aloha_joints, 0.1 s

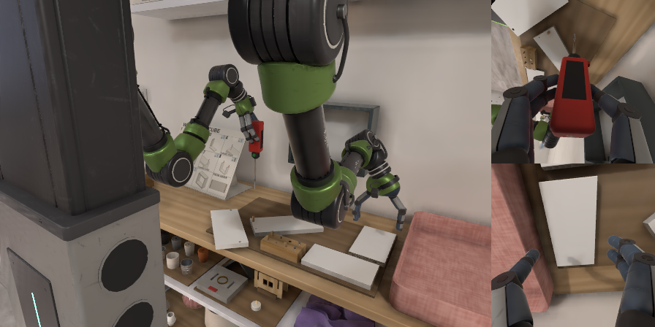R joints -1 25 79 -41 -101 -98, 620 -279 875, 1 0 -100, -1 100 0, 103, tips 0 -61 145, 12 59 147, -12 60 147. L joints 0 22 119 9 -96 -153, 597 146 1078, 9 -40 -91, 97 24 -1, 35, tips 0 26 145, 12 -26 146, -12 -27 146. Torso joints 633. Base. Camera -293 -414 1314, 79 54 -30, 57 -82 1
[-0.003, 0.389, 2.068, 0.156, -1.671, -2.662, 0.28, 0.000, 0.026, 0.145, 0.012, -0.026, 0.146, -0.012, -0.027, 0.146, -0.025, 0.437, 1.388, -0.717, -1.763, -1.718, 0.82, 0.000, -0.061, 0.145, 0.012, 0.059, 0.147, -0.012, 0.060, 0.147, 0.633, 0.000, 0.000, 0.000]

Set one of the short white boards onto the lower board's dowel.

[-0.003, 0.390, 2.070, 0.157, -1.674, -2.662, 0.16, 0.000, -0.007, 0.130, 0.012, 0.005, 0.132, -0.012, 0.002, 0.135, -0.022, 0.445, 1.339, -0.710, -1.734, -1.695, 0.82, 0.000, -0.061, 0.146, 0.012, 0.059, 0.147, -0.012, 0.059, 0.147, 0.633, 0.000, 0.000, 0.000]
